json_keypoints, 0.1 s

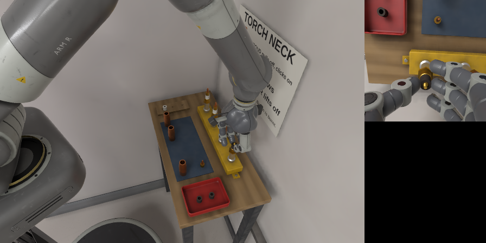R 577 -211 990, -1 0 -100, 49 87 -1, 14, tips 0 -19 175, 30 15 177, 0 19 178, -30 14 177. Base. Camera 126 -442 1611, 47 50 -73, 71 -71 -3
{"arm": {"points": [577.8, -210.4, 1110.4, 568.6, -225.8, 990.5, 585.3, -195.9, 990.3], "thumb": [0.0, -19.1, 174.9], "index": [30.3, 14.6, 176.8], "middle": [0.0, 18.5, 178.0], "ring": [-30.3, 14.0, 177.1]}, "base": [0.0, 0.0, 0.000]}

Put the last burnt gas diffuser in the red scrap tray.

{"arm": {"points": [577.9, -210.2, 1110.4, 572.2, -219.3, 990.5, 581.9, -201.8, 990.4], "thumb": [0.0, -14.7, 173.3], "index": [30.3, 14.2, 176.7], "middle": [0.0, 13.8, 177.0], "ring": [-30.3, 12.9, 177.1]}, "base": [-0.2, 0.0, 0.000]}
